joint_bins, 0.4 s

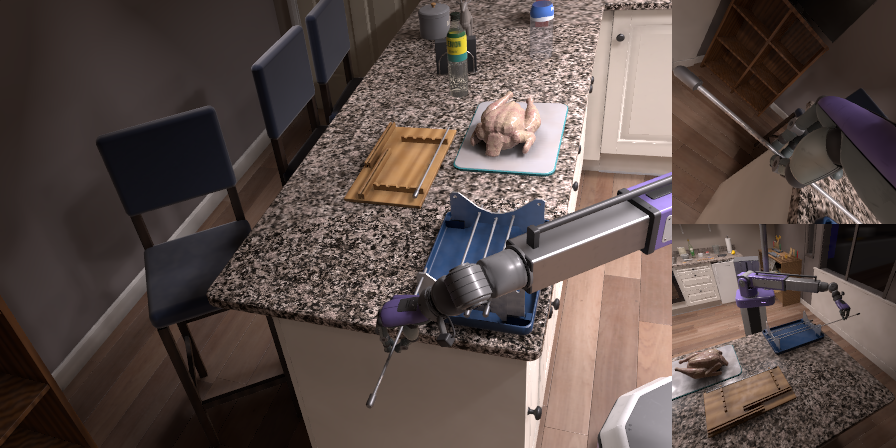R joints -60 92 228 -37 -57 50, 542 675 106, 21 3 -98, 92 34 21, 2, tips 15 38 122, 23 56 121, 6 55 123, -8 29 69, -17 31 61. Torso joints 672. Base. Camera -37 1338 1072, 57 -57 -59, -77 -61 -16

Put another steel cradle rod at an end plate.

141 127 98 126 126 105 0 128 128 128 128 128 128 128 128 128 128 128 128 128 128 128 128 128 128 128
